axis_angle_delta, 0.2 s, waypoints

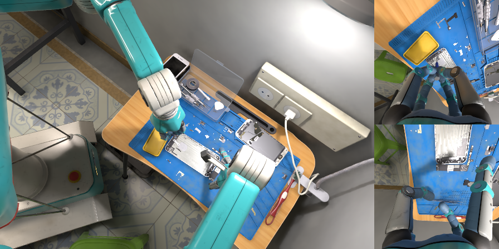R 640 -271 80, 0 0 -100, 99 -14 0, 16, tips 0 -15 111, 93 0 111, 0 14 111, -95 0 110. L 538 -88 99, 9 -7 -99, 65 76 1, 4, tips 0 9 123, 8 0 123, 0 -9 123, -10 0 123. Base. Camera 474 -329 785, 15 33 -93, 95 -30 5

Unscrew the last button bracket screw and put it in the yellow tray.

right gripper: 1.6; index: 0.3 0.0 -0.4; middle: 0.0 0.0 0.0; ring: -0.1 0.0 -0.1
left gripper: 0.0; thumb: 0.0 -0.7 -0.4; index: -1.2 0.2 -0.7; middle: 0.1 1.2 -0.7; ring: 1.2 0.2 -0.7
base: 0.0 0.0 0.0
